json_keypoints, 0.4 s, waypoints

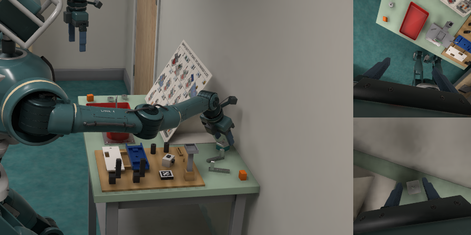R 738 -97 41, 52 17 -84, 30 -95 -1, 52. L 325 280 311, -1 0 -100, -1 -100 0, 110. Base. Camera -293 -1592 930, 44 80 -41, 89 -46 7
{"right": {"points": [676.0, -117.4, 141.7, 727.5, -62.8, 41.4, 748.9, -131.5, 40.8]}, "left": {"points": [325.6, 280.4, 430.6, 324.2, 215.3, 310.6, 325.3, 345.3, 310.6]}, "base": [0.0, 0.0, 0.000]}

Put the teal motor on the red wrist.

{"right": {"points": [676.4, -118.4, 119.8, 728.1, -63.8, 19.6, 749.5, -132.5, 19.1]}, "left": {"points": [325.6, 280.4, 430.6, 324.2, 215.4, 310.6, 325.2, 345.4, 310.6]}, "base": [0.0, -0.1, 0.000]}
